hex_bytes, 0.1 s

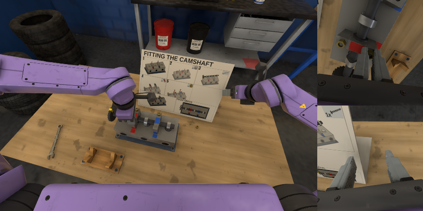R 330 434 360, 0 79 62, 100 0 0, 59. L -109 457 238, 0 100 0, -1 0 -100, 12. Base. Head 0 56. Camera 611, 0 83 56, 100 0 0

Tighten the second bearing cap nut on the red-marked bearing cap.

8008008008008008005EC800800800802802AC7FFF800800800800800
